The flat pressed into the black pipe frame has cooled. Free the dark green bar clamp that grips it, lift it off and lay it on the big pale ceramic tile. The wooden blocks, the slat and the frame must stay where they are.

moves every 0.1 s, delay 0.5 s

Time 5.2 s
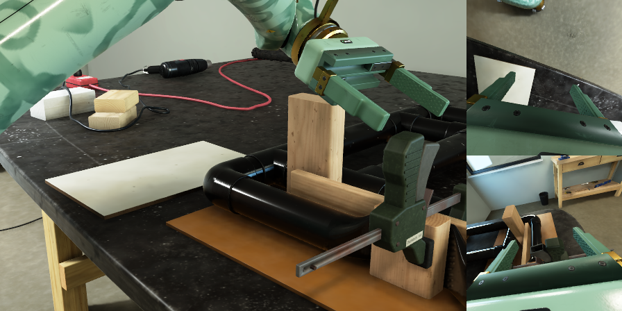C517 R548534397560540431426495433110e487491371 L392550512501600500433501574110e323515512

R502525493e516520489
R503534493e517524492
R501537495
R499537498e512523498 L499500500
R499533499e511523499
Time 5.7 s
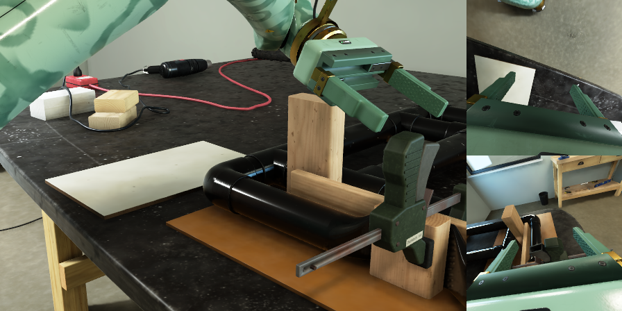C517 R548536396560540431426495433110e489493370 L392550512500600499433501574110e323515512

R498526498e506515500
R497519497500499501500
R497511497
R497508498
R498504499
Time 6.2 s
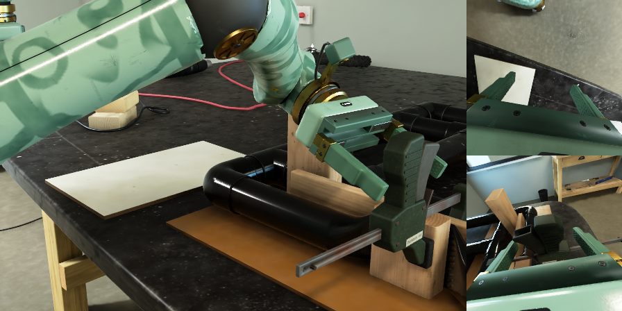C517 R549554394560540431426495433110e495503368 L392550512500600499432501574110e323515512

hold
R499504499
hold
R499504499501501501460
R499504499501501501460
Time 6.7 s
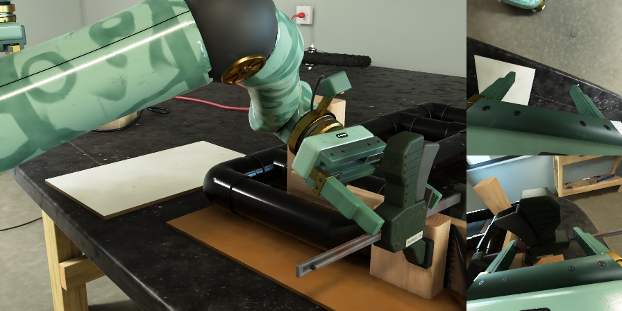C517 R548561393561540431426495432110e497508368 L392550512500600499433501574110e323515512

R499504499501500502460
R500500500500500500460
R499498500500500500490
R500498500500500500490
R500498500500500500490
hold
